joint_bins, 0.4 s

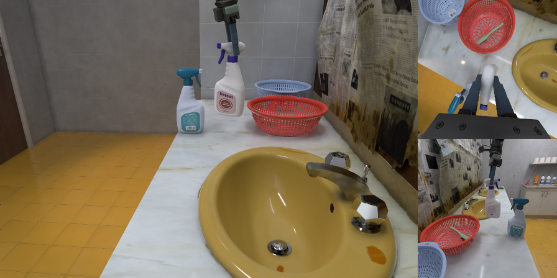R joints -113 90 118 132 124 78 -91, 224 277 1130, -4 28 -96, 90 -40 -16, 25. Torso joints 871. Camera 940 -419 1224, -72 59 -37, 64 77 -1

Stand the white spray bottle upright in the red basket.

123 144 115 78 98 90 220 0 128
